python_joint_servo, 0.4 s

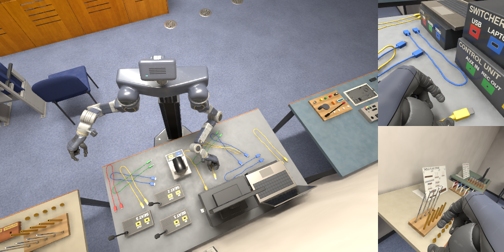R joints 91 68 -44 121 49 -92 53, 411 -470 429, 47 -3 -88, 61 -72 34, 16, tips 15 25 125, 15 69 126, 7 44 74, -10 40 66, -21 39 59. L joints 93 26 -122 103 -29 -91 145, 425 324 56, 60 11 -79, 18 -98 0, 15, tips 15 -26 124, 15 -68 125, 6 -43 74, -10 -40 66, -22 -39 60. Torso joints 664. Base. Camera 734 128 1477, -43 1 -90, 4 100 0
right.servo_j([1.593, 1.194, -0.770, 2.111, 0.848, -1.610, 0.922])
right.gripper.move(0.016)
right.move_thumb(0.015, 0.025, 0.125)
right.move_index(0.015, 0.069, 0.126)
right.move_middle(0.007, 0.044, 0.074)
right.move_ring(-0.010, 0.040, 0.066)
right.move_little(-0.021, 0.039, 0.059)
left.servo_j([1.625, 0.456, -2.134, 1.800, -0.508, -1.592, 2.534])
left.gripper.move(0.015)
left.move_thumb(0.015, -0.026, 0.124)
left.move_index(0.015, -0.068, 0.125)
left.move_middle(0.006, -0.043, 0.074)
left.move_ring(-0.010, -0.040, 0.066)
left.move_little(-0.022, -0.039, 0.060)
torso.move(0.664)
base.move(0.000, 0.000, 0.000)

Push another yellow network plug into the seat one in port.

right.move_index(0.015, 0.069, 0.125)
right.move_middle(0.006, 0.044, 0.073)
left.servo_j([1.535, 0.392, -2.007, 1.636, -0.540, -1.479, 2.540])
left.move_middle(0.006, -0.044, 0.075)
left.move_ring(-0.010, -0.040, 0.067)
left.move_little(-0.021, -0.039, 0.060)
